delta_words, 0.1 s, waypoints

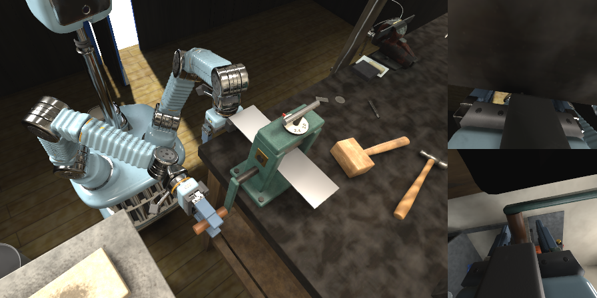R 42 631 207, 65 0 -76, 0 -100 0, 56. L 56 643 488, 0 100 0, -80 0 -60, 94. Camera 1481, 8 82 57, 99 -10 0

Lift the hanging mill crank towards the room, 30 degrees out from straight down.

R down 2 close 34 L right 0 tipaway 0
